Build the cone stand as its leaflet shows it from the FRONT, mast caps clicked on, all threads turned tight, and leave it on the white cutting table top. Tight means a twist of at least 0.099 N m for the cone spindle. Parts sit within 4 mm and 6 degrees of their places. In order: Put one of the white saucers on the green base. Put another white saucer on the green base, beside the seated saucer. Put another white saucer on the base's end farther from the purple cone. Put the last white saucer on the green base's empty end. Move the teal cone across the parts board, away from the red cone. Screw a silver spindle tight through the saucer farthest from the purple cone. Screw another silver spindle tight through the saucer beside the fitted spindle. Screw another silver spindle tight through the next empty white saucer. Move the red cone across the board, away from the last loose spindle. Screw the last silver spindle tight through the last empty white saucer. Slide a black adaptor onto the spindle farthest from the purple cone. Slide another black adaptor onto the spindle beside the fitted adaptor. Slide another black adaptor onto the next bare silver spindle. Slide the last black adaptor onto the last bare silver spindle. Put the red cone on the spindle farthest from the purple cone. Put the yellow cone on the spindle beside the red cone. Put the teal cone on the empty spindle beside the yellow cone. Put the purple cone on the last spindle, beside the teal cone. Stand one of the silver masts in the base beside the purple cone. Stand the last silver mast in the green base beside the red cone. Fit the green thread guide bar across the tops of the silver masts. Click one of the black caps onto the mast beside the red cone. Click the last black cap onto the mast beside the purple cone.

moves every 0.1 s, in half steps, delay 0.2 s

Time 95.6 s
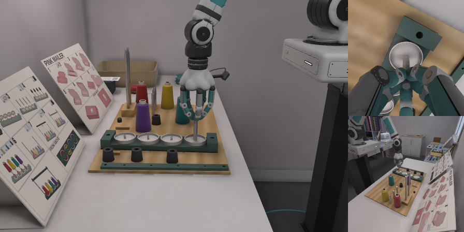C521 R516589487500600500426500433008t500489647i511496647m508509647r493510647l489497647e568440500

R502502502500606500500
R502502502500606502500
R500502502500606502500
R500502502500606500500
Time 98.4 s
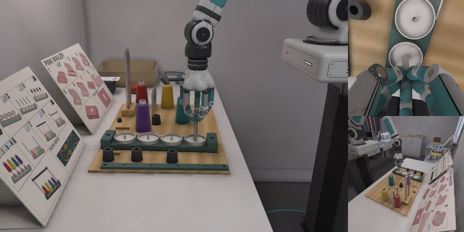C521 R516589487500600501547500588014t500485647i514496646m509512647r491512646l486496647e568440500

R502498500500396500500t500499500i501500500m500501500l499499500
R502498500500396500500
R502498502500396500500i499500500l501500500
R502498502500396498500
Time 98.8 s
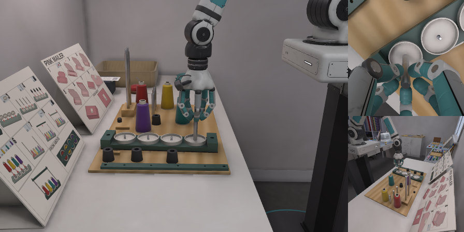C521 R516589487500600501481499598021t500482647i517494646m511515647r489515646l483494646e568440500

R502498502500396498500
R502500502498394500500
R502500502498394500500
R502498502500396500500
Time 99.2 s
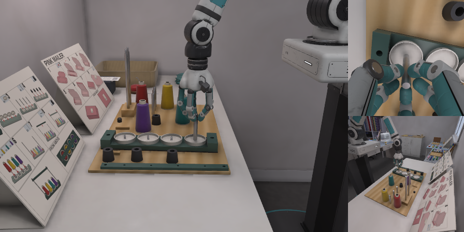C521 R516589487500600501417500556020t500482647i517494646m510515647r489515646l483494646e568440500

R502498500500396500500
R502498500500396500500
R502498502500396500500
R502498502500396500500
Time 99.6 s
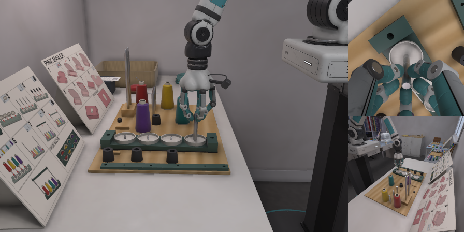C521 R516589487500600500402500481020t500482647i517494646m510515647r489515646l483494646e568440500

R502498502500396500500
R502498500500396500500
R502498500500396500500
R502498502500396500500
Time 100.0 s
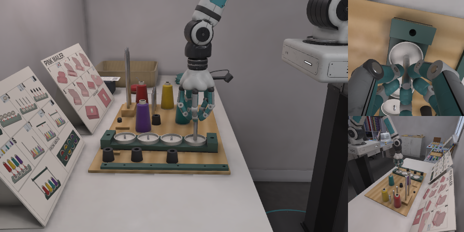C521 R516589487500600500443500418020t500482647i517494646m510515647r489515646l483494646e568440500

R502498502500396500500
R502498502500396500500
R502498502500394500500
R502498502500394500500
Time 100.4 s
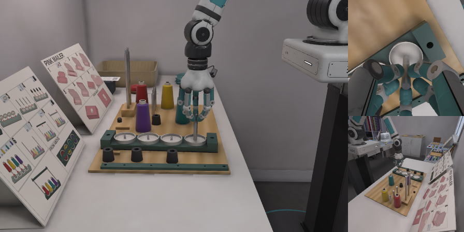C521 R516589487500600500517500402020t500482647i517494646m510515647r489515646l483494646e568440500

R502498502500396500500
R502498500500396500500
R502498500500396500500
R502498502500396500500
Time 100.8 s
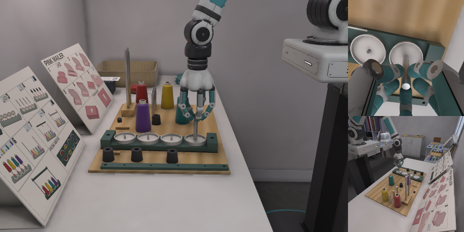C521 R516589487500600501587500451020t500482647i517494646m510515647r489515646l483494646e568440500

R502500502498422500500
R502500502498464500500
R502498502
hold
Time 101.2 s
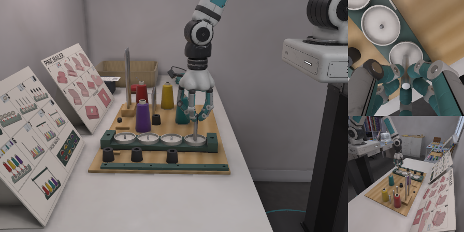C521 R516589487500600500600500503020t500482647i517494646m510515647r489515646l483494646e568440500

Rm500499500
R502498502500504500500t500504500i497501500m498496500r502498500l503501500
R502498502500508500500t500505500i496502500m497496500r503497500l504501500
R502498502500512500500t500505500i496502500m496495500r503496500l504502500
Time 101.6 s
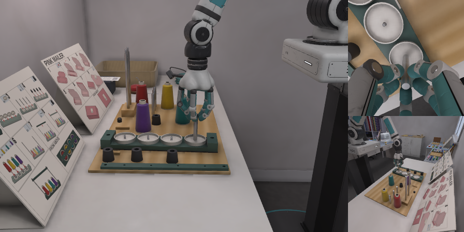C521 R516589487500600500600500503019t500483647i516494646m510514647r489514646l484495646e568440500

R502498502500516500500t500505500i495502500m496495500r503496500l505502500
R502498500500540500500t500502500i495501500m498497500r503496500l505502500
R502500500500574502500t500500499i495502500m499499499r500500499l500500499
R502500502500596502500t500505497i495502497m495494496r502496497l505501497
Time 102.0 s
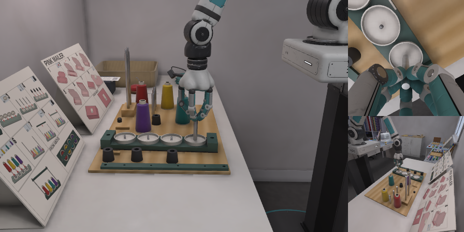C521 R516589487501600500599499486011t500487648i512496648m508510648r492511647l487496648e568440500

R502500502500604500500t500509495i490504493m491490492r505492494l510502494
R502500500500606500500t500512494i486505490m489486490r508487492l515504491
R502498500500606500500
R502498502500604500500
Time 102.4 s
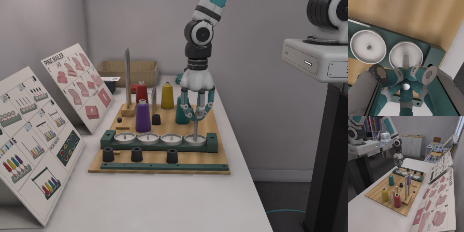C521 R516589487500600500563500422008t500488646i511496647m507509647r493511646l488497646e568440500

R500498502500604500500
R500498502500606500500l514503492
R502498502500606500500
R502498502500604502500
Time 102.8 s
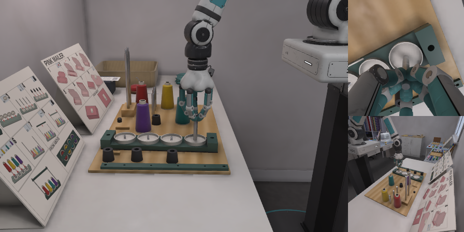C521 R516589487500600500489500401008t500489647i511496647m507509647r493510646l488497646e568440500

R502498502500604502500
R500498502500606500500
R500498502500606500500
R502498502500604500500
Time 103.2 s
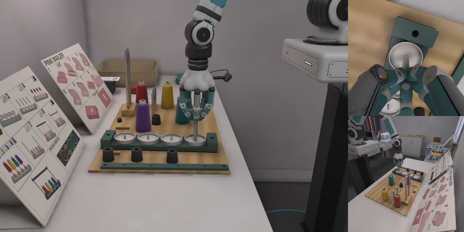C521 R516589487500600500422500437008t500489647i511496647m507509647r493510646l488497646e568440500

R502498502500604500500
R502498502500606500500
R502498502500606502500
R501498504500604502500
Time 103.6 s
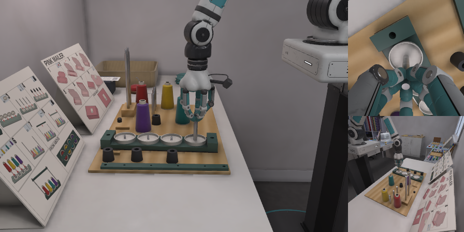C521 R516589486500600500402500521008t500488647i511496647m507509647r493510646l488496646e568440500

R501498504500604500500i487506490m489488490l514503492
R502498502500604500500
R502498502500606500500
R502498502500606500500
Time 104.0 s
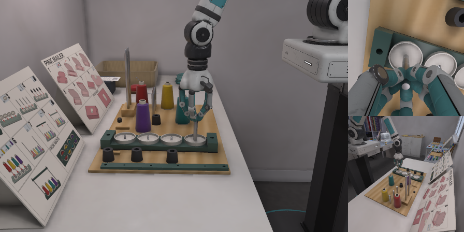C521 R516589486500600501437500578008t500488647i511496646m507509647r493510646l488496646e568440500

R504498503500604502500
R504498503500604502500
R502498502500606500500
R502498502500606500500
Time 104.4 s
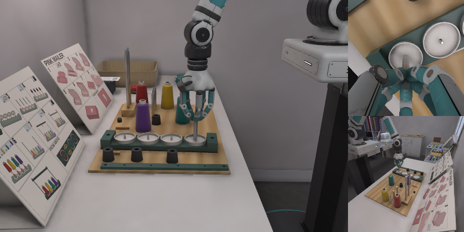C521 R515589487500600500510500599008t500488647i511497646m507509647r493510646l488496646e568440500

R504498503500604500500
R504498503500604500500
R502498502500592500500
R502498502500554500500
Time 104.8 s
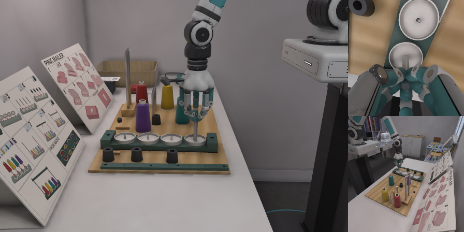C521 R516589487501600500583499556008t500488647i511497646m507509647r493510646l488496646e568440500

Ri487505492r507489492
hold
hold
R502498500500496502500t500507496i491504495m493492494r504492495l509502495
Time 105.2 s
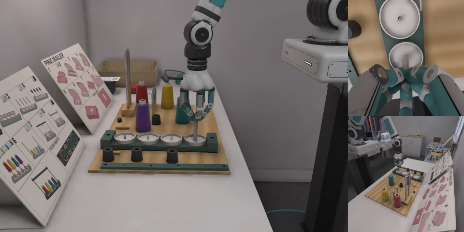C521 R516589487501600500590499543008t500488647i511497646m507509647r493510646l488496646e568440500

R502498500500492502500t500502499i498501499m498498499r501498499l502500499
R502498502500486500500t500499500i500500499m501500500r500501500l499500500
R502498502500476500500i500500499
R502500500500446500500t500499500i501500500m500500499r500501500l499500500
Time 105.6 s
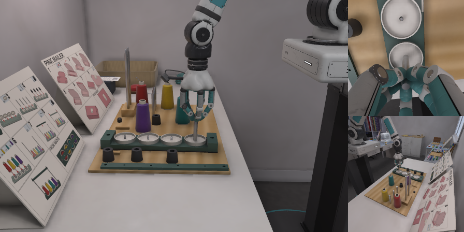C521 R515589487500600500588500548010t500487647i512496647m508510648r492511647l487496647e568440500

R502500500500414500500i501499500m501501500
R502498502500398500500t500496499i503498499m502503499r498503499l497499499
R502498502500396500500i504498499m503503499
R502498502500396500500t500497500i503499500m502503500r498502500l497499500
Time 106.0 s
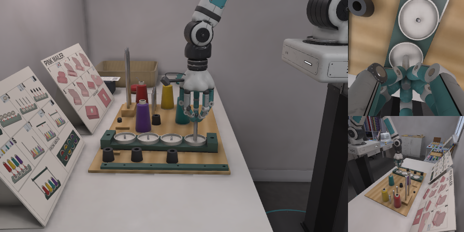C521 R516589487500600500549500587014t500485647i514496646m509512647r492512646l486496647e568440500

R502498502500394500500m501502500l499500501
R502498502500394500500
R502498502500396500500i500500501
R502498502500396500500
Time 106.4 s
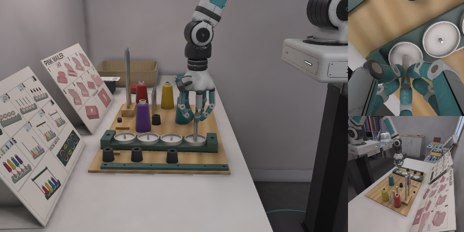C521 R516589487500600501473499596020t500482647i517494646m510514647r490514646l483495647e568440500

R502498500500396500500
R502498500500396500500
R502498502500394498500
R502498502500394498500
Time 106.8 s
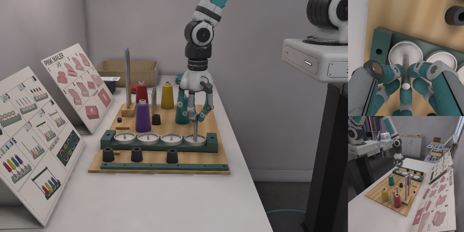C521 R516589487500600501413499549020t500482647i517494647m510514647r490514646l484495647e568440500

R502498502498396500500
R502498502498396500500
R502498502500396500500
R502498500500394500500
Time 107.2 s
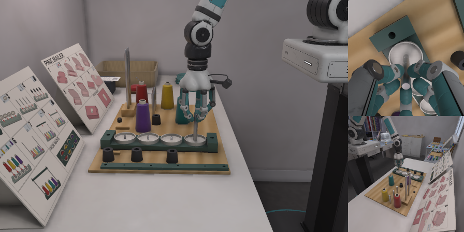C521 R516589487500600500404500473020t500482647i516494647m510514647r490514646l484495647e568440500

R502498500500394500500
R502498502500396500500
R502498502500396500500
R502498502500396500500
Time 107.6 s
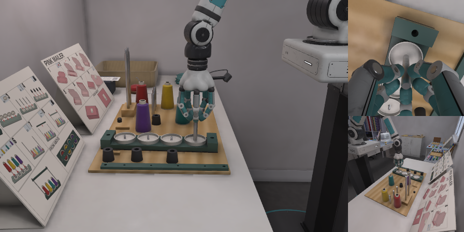C521 R516589487500600500451500413020t500482647i516494647m510514647r490514646l484495647e568440500

R502498502500396500500
R502498502500394500500
R502500502500394500500
R502500500500396500500
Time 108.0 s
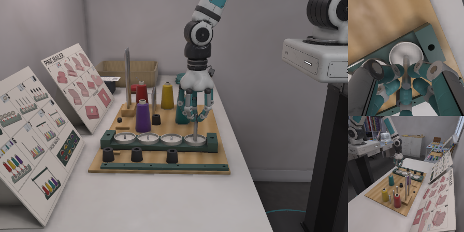C521 R515589487500600500527500404020t500482647i516494647m510514647r490514646l484495647e568440500

R502498500500396500500
R502496502500396500500
R504498503498394500500
R504498503498396500500
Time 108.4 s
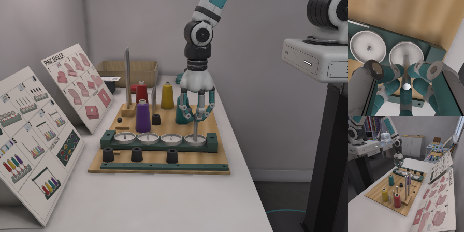C521 R515589487500600501591500459020t500482647i516494647m510514647r490514646l484495647e568440500

R502498502500422500500
R500498502500464500500
hold
hold
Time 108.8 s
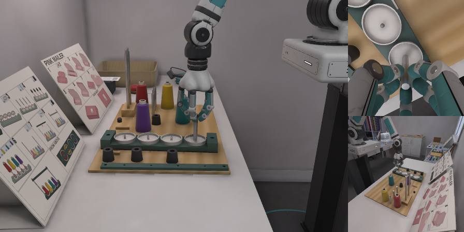C521 R516589487501600500600499503020t500482647i516494647m510514647r490514646l484495647e568440500

Rt500501500m500499500l501500500
R504498501500504502500t500505500i496501500m498497500r502497501l504501500
R504498501500508502500t500506500i495502500m497496500l506501500
R502498502500514500500t500506500i495502500m497496500r503496500l506502500
R502498502500524500500t500501499i494502499m496495499r504495499l506502499
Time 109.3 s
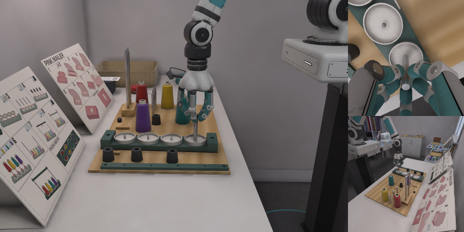C521 R516589487500600500600500501016t500485647i515495647m510513647r490513647l486495647e568440500

R502500502500554500500i499500499m498497500r504495499l501500499
R502500502500586500500t500505497i495501497m497496497r503496497l506501496
R502500502500602500500t500509496i491504494m494493494r505493494l511503493
R502498502500604500500t500512494i486506491m491489491r507489491l516504490
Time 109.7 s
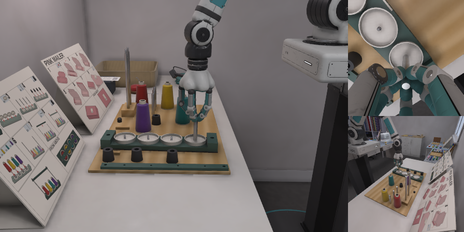C521 R516589487500600500596500471010t500486647i512495647m508510648r493510648l487496648e568440500

R502498502500604500500r507488492l516504491
R502498502500604500500l516503491
R502496502500604500500
R502498502500606500500m491488491
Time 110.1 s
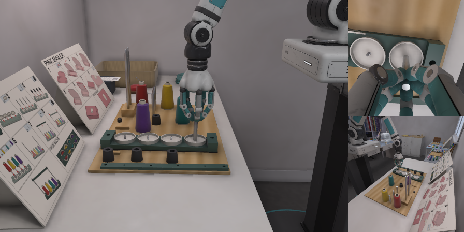C521 R516590487500600500548500412008t500489646i511496646m507510647r493510646l489497647e567440500

R502498500500606502500
R502496500500604502500
R502498502500604500500
R502498502500604500500
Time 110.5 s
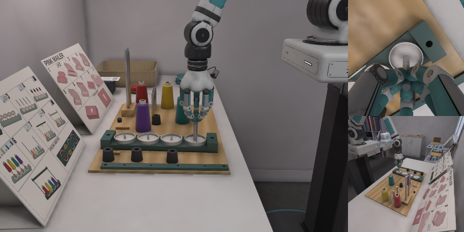C521 R516590487500600500463500407008t500489646i511496646m507510646r493510646l489497647e568440500

R502498502500606500500
R502498502500606500500t500510495r506487492l516502491
R502498502500604500500
R502498502500604500500
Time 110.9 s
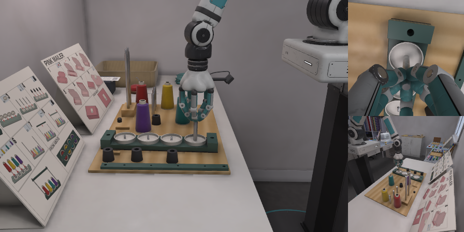C521 R516590487500600501412501452008t500489646i511496646m507510646r493510646l489497647e567440500

R502498502500604502500
R502498502500604502500
R502498502500606500500
R502498502500606500500
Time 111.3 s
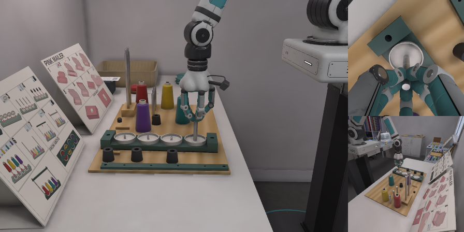C521 R516590487500600501404500527008t500489647i511496646m507510646r493510646l489497647e568440500

R502498502500604502500
R502498502500604502500
R502498502500604500500
R502498502500606500500
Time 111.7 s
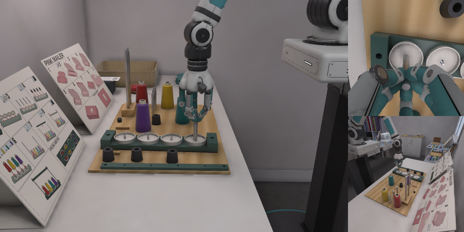C521 R516590487500600501451500587008t500489647i511496646m507510646r493510646l489497647e567440500

R502498502500606502500
R502498502500604502500
R502498502500604500500i487506492r506487492l516502491
R502498502500604500500
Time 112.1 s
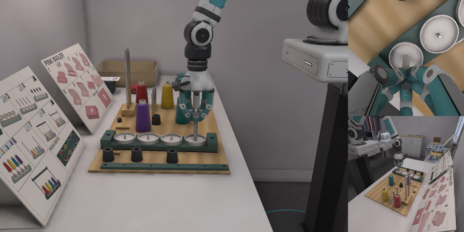C521 R516590487500600500528500596008t500488647i511496646m507510646r493510646l489497647e567440500

R502498502500604500500
R502498502500578500500
R502498502500536500500
hold
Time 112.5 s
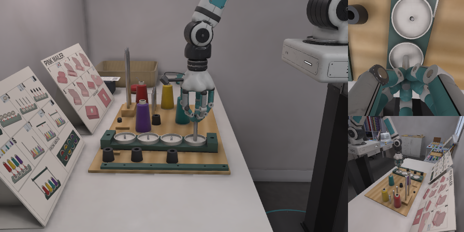C521 R516590487500600500586500551008t500489647i511496646m507510646r493510646l489497647e567440500

hold
R502498502500496500500t500507496i491504495m494492494r504491494l512501494
R502498502500492500500t500502499i497501499m498497499r501497499l503500499
R502498502500486500500t500499500i501500500m501500500r500501500l499500500
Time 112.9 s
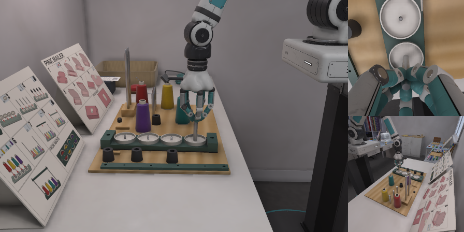C521 R516590487500600500590500544008t500489647i511496646m507510646r493510646l489497647e567440500

R502498502500476500500m501500500
R502500502500446500500i501500499m501500499r500501499l500500499
R502500502500414500500t500499499m501501499r500501499l500500499
R504498503500400500500t500497499i503499499m502503499r498503499l497499499
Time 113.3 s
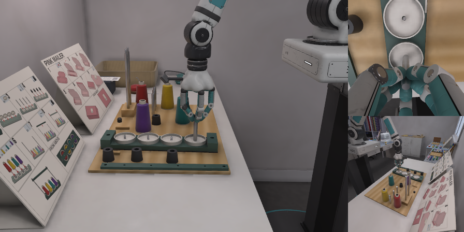C521 R515590487500600500582500557012t500487647i513496647m508511647r491511647l487496648e567440500

R504498501500398500500t500495500i504498500m503504500r497504500l496499500
R502498500500396500500m501502500r498502500l496499500
R502498502500396500500t500498500i501499501
R502498502498396500500i500500501l499500500
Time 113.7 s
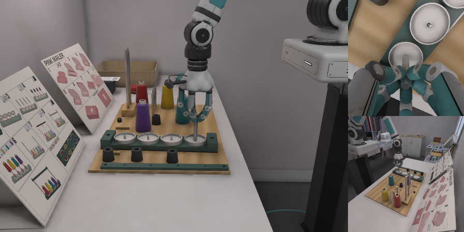C521 R516590487500600501522499598019t500483647i515495646m510514646r490514646l484495647e567440500

R502498502498396500500t500501500l501500500
R500498502500396500500m500500501
R502498502500396500500
R502498500500396500500
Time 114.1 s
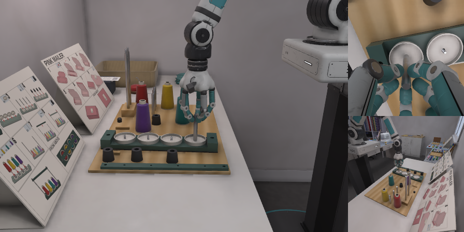C521 R516590487500600500439500579019t500482647i516495647m510514646r489514646l483494647e567440500

R502498502500396500500i501500500
R502498502500396500500
R502498502500398500500
R502498500500398500500
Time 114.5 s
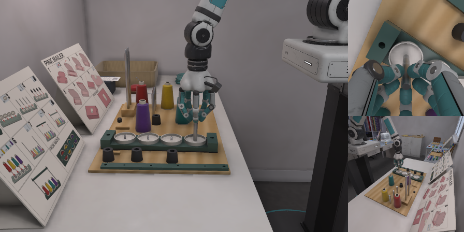C521 R516590487500600501403500523019t500483647i516495647m510514647r489514646l484494647e567440500

R502498500500396500500
R502498502500396500500
R502498502500396500500
R502498502500396500500
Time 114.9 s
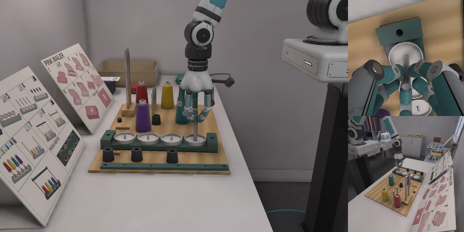C521 R516590487500600501420500440019t500483647i517495647m510514647r489514646l484494647e568440500

R502498502500396500500
R502498502500396500500
R502498502500396500500
R502498500500396500500
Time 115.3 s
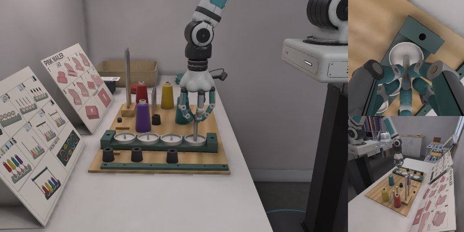C521 R516590487500600500475500403019t500483647i517495647m510514647r489514646l484494647e568440500

R502498500500404500500
R502498502500440500500
R502498502500478500500
hold
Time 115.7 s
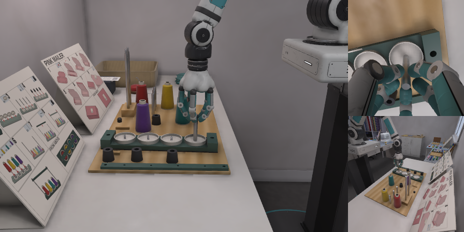C521 R516590487500600500545500411019t500483647i517494647m510514647r489514646l484494647e568440500

hold
R502498502500504500500t500502500i498501500m499498500l502501500
R502498502500508500500t500505500i495502500m497495500r503497501l505502500
R502500502500514500500t500505500i494502500l506502500
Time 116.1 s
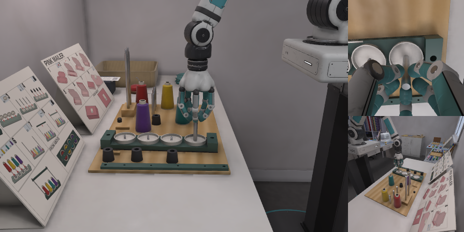C521 R516590487500600500548500412019t500483647i517495647m510514647r489514646l484495647e567440500

R502500502500524500500t500506500i494502499m496495499r503496500l506502499
R502498500500554500500i494502499m499499499r504495499l502501499
R502498500500586500500t500500499i498500499r504495499l501500499
R502498500500602500500t500506496i492502495m494493495r504494496l509502495
